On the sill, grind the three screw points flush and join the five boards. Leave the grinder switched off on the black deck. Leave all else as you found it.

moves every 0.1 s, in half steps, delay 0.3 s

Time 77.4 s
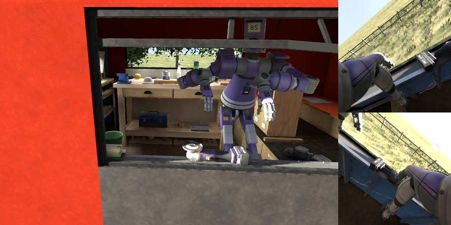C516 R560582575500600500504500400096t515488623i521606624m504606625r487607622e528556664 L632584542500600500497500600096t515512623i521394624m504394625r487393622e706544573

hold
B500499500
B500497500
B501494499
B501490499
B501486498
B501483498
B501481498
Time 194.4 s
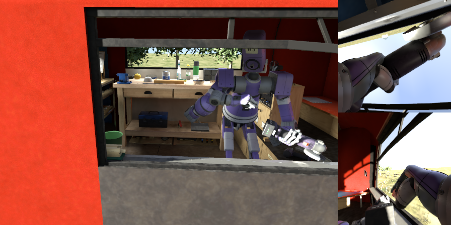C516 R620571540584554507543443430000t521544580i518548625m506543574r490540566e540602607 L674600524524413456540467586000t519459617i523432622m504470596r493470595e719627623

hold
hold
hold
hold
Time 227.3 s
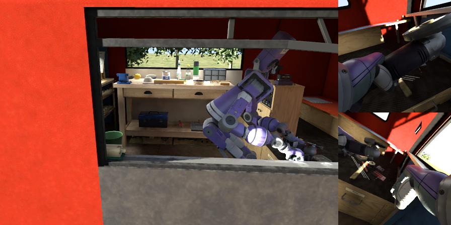C516 R693660545529596507595472488000t521544580i518548625m506543574r490540566e586599551 L740677609503593464401508510000t518459617i523432622m504470596r493470595e676631696

L500490504e504500495
Le503500499
L499488502503500499500
L500486500
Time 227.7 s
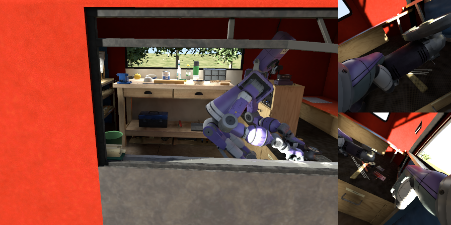C516 R693660545529596507595472488000t521544580i518548625m506543574r490540566e586599551 L743681616507598481401510511000t519459617i523432622m504470596r493470595e678631695

L500486500501500498500
hold
L497488501503500499500
hold
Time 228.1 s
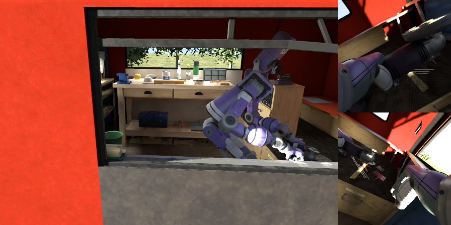C516 R693660545529596507595472488000t521544580i518548625m506543574r490540566e586599551 L743681616508598482401510511000t519459617i523432622m504470596r493470595e678631694

hold
hold
hold
L500486500
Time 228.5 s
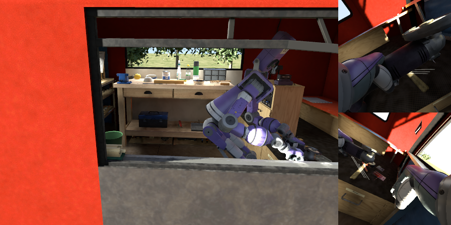C516 R693660545529596507595472488000t521544580i518548625m506543574r490540566e586599551 L743681616509598482401511511000t519459617i523432622m504470596r493470595e678631694

L501488498
hold
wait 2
L499506502
L499530502e503500497
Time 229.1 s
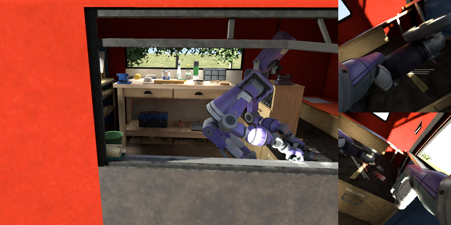C516 R693660545529596507595472488000t521544580i518548625m506543574r490540566e586599551 L743681616509598482401511511000t519459617i523432622m504470596r493470595e678631694

L501560503500502500500e504500491
L502572501e504500484
L501570503500502500500e504502480
L501554503e504502480
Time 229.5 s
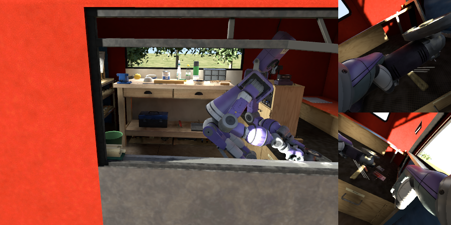C516 R693660545529596507595472488000t521544580i518548625m506543574r490540566e586599551 L743687616509598482401511511000t519459617i523432622m504470596r493470595e678631693

L502534501e504502484
L499522502e503502488
L499516502e503502488
L499514502e503502488
